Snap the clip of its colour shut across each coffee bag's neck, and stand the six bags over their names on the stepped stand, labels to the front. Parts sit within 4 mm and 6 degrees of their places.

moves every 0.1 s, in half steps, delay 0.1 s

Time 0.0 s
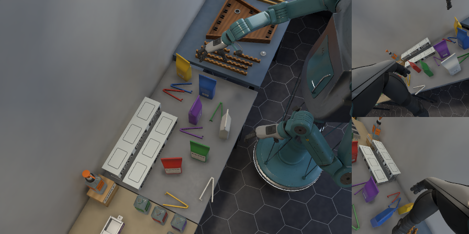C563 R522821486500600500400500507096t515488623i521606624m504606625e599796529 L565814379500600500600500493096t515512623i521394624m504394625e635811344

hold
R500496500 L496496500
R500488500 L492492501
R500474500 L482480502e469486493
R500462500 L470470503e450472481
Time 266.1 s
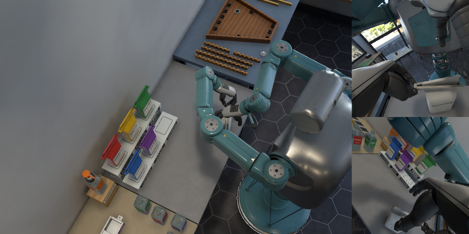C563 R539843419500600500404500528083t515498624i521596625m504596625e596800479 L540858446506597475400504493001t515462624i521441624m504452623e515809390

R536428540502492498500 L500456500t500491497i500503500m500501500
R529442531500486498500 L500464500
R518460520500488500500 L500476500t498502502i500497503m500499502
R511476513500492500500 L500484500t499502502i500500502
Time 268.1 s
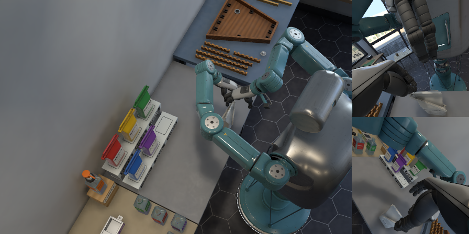C563 R547827427500600500402500520083t515498624i521596625m504596625e604794487 L540848446506597475400504493000t516457624i521446626m504450625e515804390

hold
hold
hold
hold
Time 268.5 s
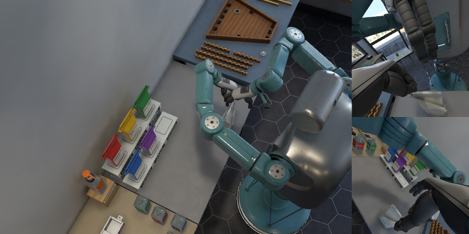C563 R547827427500600500402500520083t515498624i521596625m504596625e604794487 L540848446506597475400504493000t516457624i521446626m504450625e515804390

hold
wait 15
R496506496500502500500t500504500i500495500m500496500 L500500500502502500500t500498499i500501499m500499500
R489514491502504500500t500510500i500490500m500490500 L502502498506504503500t500508500i500493500m500490501
R478530482504506498500t500512500i500488500m500488500 L504506496510508505500t499521501i500484501m500480502
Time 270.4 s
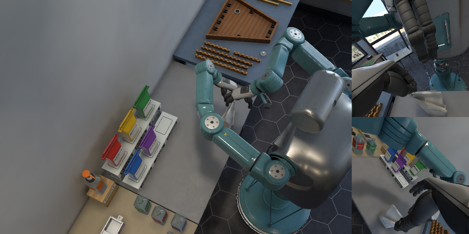C563 R547828427500600500402500521079t515500624i521593625m504594625e603794486 L540848446505597475400504494000t516457624i521446625m504450625e514804390

R467544472506510499500t500511500i500488500m500488500 L507508495516510506500t500525500i501479500m500478500
R456558463508514499500t500511500i500488500m500488500 L509510493521514508500t500521500i500482500
R448570456508518497500t500510500i500489500m500488500e439512431 L509512491525518509500m500489499
R445576452510518497500t500510500i500495500m500495500e440510423 L511514491527520509500
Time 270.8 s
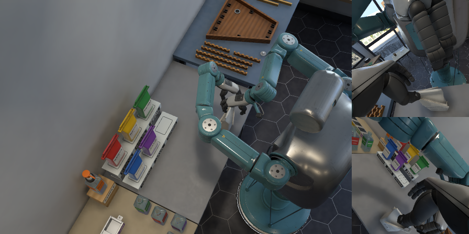C563 R539838421502600505404500528051t515513625i521578625m504579626e593797476 L541850445498599487400499503040t515481624i522425626m504428625e510804385

R445574452510518497500t500502500i500496500m500495500e444516420 L511516491529520509500
R452564459508516499500t500503500e453520425 L511518489531520509500
R461552468506514499500i500497500e466522438 L511518489531520507500
R472536479504508498500t501513497i500491498m500495498 L511518489534518505500
